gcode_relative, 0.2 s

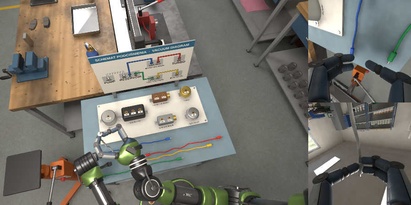R 457 209 473, 69 68 25, -72 69 10, 3, tips 0 -9 126, 12 11 131, -12 12 130. L 447 333 65, 44 8 -90, -90 0 -44, 23, tips 0 20 129, 12 -19 131, -12 -19 131. Base. Camera 255 85 1075, 39 -13 -91, -31 -95 0

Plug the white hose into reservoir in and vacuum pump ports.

T1 G91 G1 X0.0 Y0.0 Z0.0 A0.0 B0.0 C0.0 S0.0
